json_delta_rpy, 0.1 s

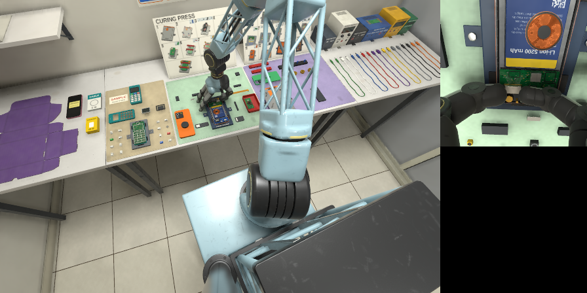R 646 -85 20, 0 0 -100, 13 99 0, 13, tips 0 -20 156, 30 101 174, 0 16 158, -30 101 174. Base. Camera -4 178 832, 42 -18 -89, -39 -92 0

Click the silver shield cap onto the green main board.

{"arm": {"position": {"x": 0.0, "y": 0.0, "z": 3.0}, "grip": 0.08, "thumb": {"thumb_x": 0.0, "thumb_y": -1.5, "thumb_z": 0.0}, "middle": {"middle_x": 0.0, "middle_y": 2.0, "middle_z": 0.0}}}
